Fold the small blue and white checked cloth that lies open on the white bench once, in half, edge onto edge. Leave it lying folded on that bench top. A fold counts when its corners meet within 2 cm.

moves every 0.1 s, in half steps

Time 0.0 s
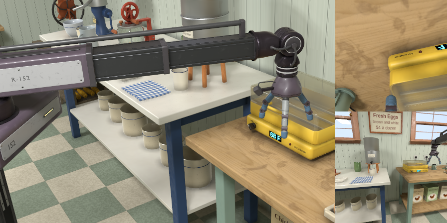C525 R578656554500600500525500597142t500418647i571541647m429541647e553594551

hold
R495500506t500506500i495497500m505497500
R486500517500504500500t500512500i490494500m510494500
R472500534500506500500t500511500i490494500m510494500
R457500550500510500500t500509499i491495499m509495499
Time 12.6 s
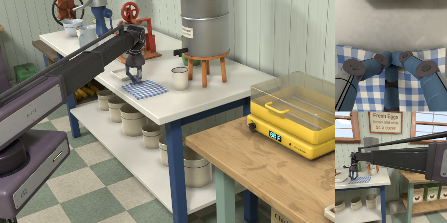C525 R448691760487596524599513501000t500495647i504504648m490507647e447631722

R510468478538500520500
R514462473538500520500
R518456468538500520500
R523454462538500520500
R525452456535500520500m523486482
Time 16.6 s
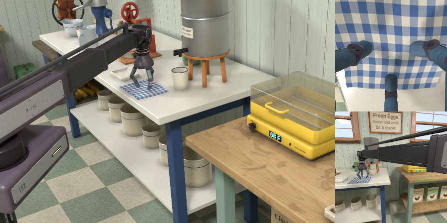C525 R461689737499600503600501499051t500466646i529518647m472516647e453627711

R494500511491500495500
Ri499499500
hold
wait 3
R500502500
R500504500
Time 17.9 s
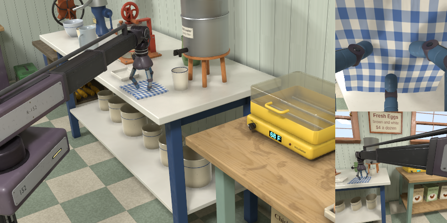C525 R461691738500600500600500499050t500466646i528517647m472516647e451629714

R498510499
R498510499
R500510500
R501510498
R501510498
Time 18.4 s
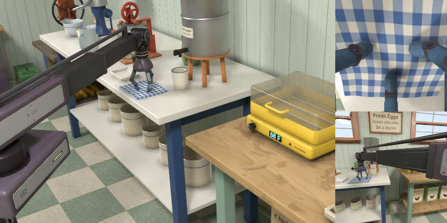C525 R461693738500600500600500499050t500466646i529517647m472516646e451632714

R500498500e500498500
Rm499501501
hold
Rm499501501
Rt500501501
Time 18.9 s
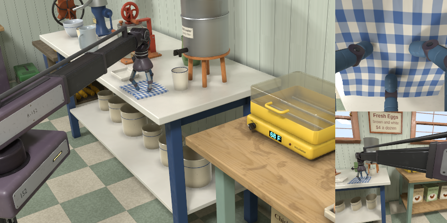C525 R461693738500600500600500499050t500467646i528517647m472516647e451631714

R504500495
R512500479
R520500462
R526500452t500500499
R525500456
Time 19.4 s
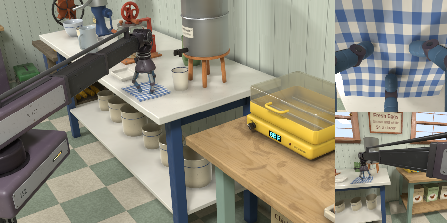C525 R464693732500600501600500499049t500468647i529516647m472516647e454631709

R515500471t500499500
Rt500499500
R503500497
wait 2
R501498498m498502500
R501490498e502490501
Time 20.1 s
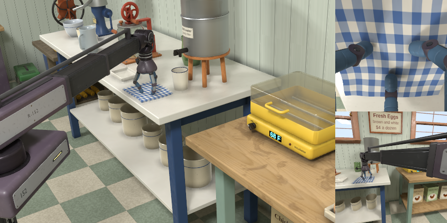C525 R466693729500600500600500499050t500467646i529516647m471517647e455631706

R501482498e502482501
R501478498m499500500e502480501
R500486500m501499500
hold
hold
